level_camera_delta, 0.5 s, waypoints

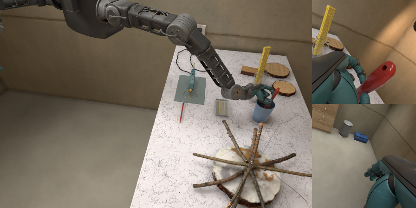R -662 515 735, 4 100 -7, -63 -3 -77, 96, tips 15 -12 123, 21 106 124, 4 106 125, -13 107 122. L 550 718 814, 82 42 -39, -45 6 -89, 8, tips 18 -31 106, 23 -62 108, 6 -45 62, -10 -44 55. Base. Camera 870, 0 67 74, 100 0 0

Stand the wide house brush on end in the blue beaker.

R500500500t500500500 L500502500500500500492t503487494i497517490m500500500r500500500 B500500500
